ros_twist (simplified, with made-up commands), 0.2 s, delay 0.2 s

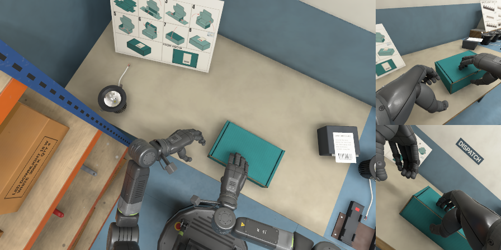R 448 143 834, 50 6 -86, 86 10 50, 52, tips 14 14 124, 21 80 125, 4 82 125, -12 78 122, -28 80 110. L 433 279 868, -2 -54 -84, -98 20 -10, 59, tips 15 -10 125, 21 -84 125, 4 -84 125, -13 -84 121, -27 -87 110. Base. Camera 318 263 1762, 21 9 -97, 44 -90 1

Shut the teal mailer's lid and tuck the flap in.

right_twist: {linear: {x: 0.000, y: 0.000, z: 0.000}, angular: {x: 0.00, y: 0.00, z: 0.00}}
right_gripper: {position: 0.052}
right_thumb: {thumb_x: 0.000, thumb_y: 0.000, thumb_z: 0.000}
right_index: {index_x: 0.000, index_y: -0.005, index_z: 0.000}
right_middle: {middle_x: 0.000, middle_y: -0.005, middle_z: 0.000}
right_ring: {ring_x: 0.000, ring_y: 0.000, ring_z: 0.000}
right_little: {little_x: 0.000, little_y: 0.000, little_z: 0.000}
left_twist: {linear: {x: -0.001, y: 0.002, z: 0.000}, angular: {x: 0.00, y: 0.00, z: 0.00}}
left_gripper: {position: 0.059}
left_thumb: {thumb_x: 0.000, thumb_y: 0.000, thumb_z: 0.000}
left_index: {index_x: 0.000, index_y: 0.000, index_z: 0.000}
left_middle: {middle_x: 0.000, middle_y: 0.000, middle_z: 0.000}
left_ring: {ring_x: 0.000, ring_y: 0.000, ring_z: 0.000}
left_little: {little_x: 0.000, little_y: 0.000, little_z: 0.000}
cmd_vel: {linear: {x: 0.000, y: 0.000}, angular: {z: 0.00}}
